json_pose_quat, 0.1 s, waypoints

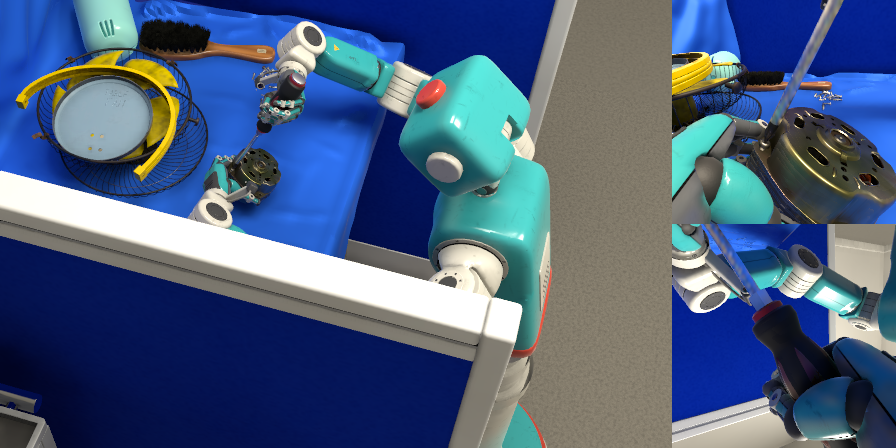R 418 -60 207, 45 82 36, -72 57 -40, 0, tips 10 32 77, 14 32 80, 3 25 76, -8 31 78, -19 31 71. L 451 -58 47, -41 -67 -61, -75 63 -19, 63, tips 7 18 76, 14 -67 83, 3 -68 83, -9 -66 81, -18 -62 70. Camera 67 981 1457, 12 -57 -81, -96 -27 4
{"right": {"position": [0.418, -0.060, 0.207], "rotation": [0.786, -0.388, 0.410, 0.254], "gripper": 0.000, "thumb": [0.010, 0.032, 0.077], "index": [0.014, 0.032, 0.080], "middle": [0.003, 0.025, 0.076], "ring": [-0.008, 0.031, 0.078], "little": [-0.019, 0.031, 0.071]}, "left": {"position": [0.451, -0.058, 0.047], "rotation": [0.355, 0.339, -0.831, 0.260], "gripper": 0.063, "thumb": [0.007, 0.018, 0.076], "index": [0.014, -0.067, 0.083], "middle": [0.003, -0.068, 0.083], "ring": [-0.009, -0.066, 0.081], "little": [-0.018, -0.062, 0.070]}}

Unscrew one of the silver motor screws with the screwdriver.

{"right": {"position": [0.407, -0.053, 0.202], "rotation": [0.710, -0.538, 0.313, 0.330], "thumb": [0.016, 0.055, 0.062], "index": [0.012, 0.014, 0.068], "middle": [0.003, 0.025, 0.077], "ring": [-0.008, 0.032, 0.077], "little": [-0.019, 0.029, 0.070]}, "left": {"position": [0.451, -0.059, 0.045], "rotation": [0.357, 0.333, -0.833, 0.261], "gripper": 0.060, "thumb": [0.011, 0.006, 0.081], "index": [0.013, -0.054, 0.085], "middle": [0.005, -0.059, 0.084], "ring": [-0.008, -0.063, 0.082]}}
